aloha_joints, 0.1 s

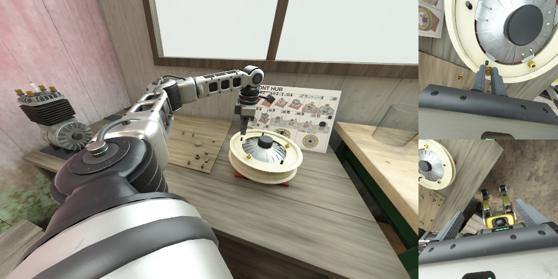R joints 163 -9 -133 53 -7 109 -135, 340 25 488, 0 0 -100, 0 -100 0, 110. L joints 94 68 -87 82 90 -97 -24, 461 438 149, 0 0 -100, -62 -79 0, 13. Torso joints 358. Base. Head 60 35. Camera 85 76 449, 42 71 -57, 86 -51 0
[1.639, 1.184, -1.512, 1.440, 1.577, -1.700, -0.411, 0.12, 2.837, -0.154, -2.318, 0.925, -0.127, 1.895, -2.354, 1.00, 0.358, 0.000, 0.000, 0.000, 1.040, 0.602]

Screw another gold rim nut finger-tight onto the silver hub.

[1.626, 1.188, -1.512, 1.430, 1.575, -1.680, -0.424, 0.00, 2.837, -0.154, -2.318, 0.925, -0.127, 1.895, -2.354, 1.00, 0.358, 0.000, 0.000, 0.000, 1.038, 0.601]
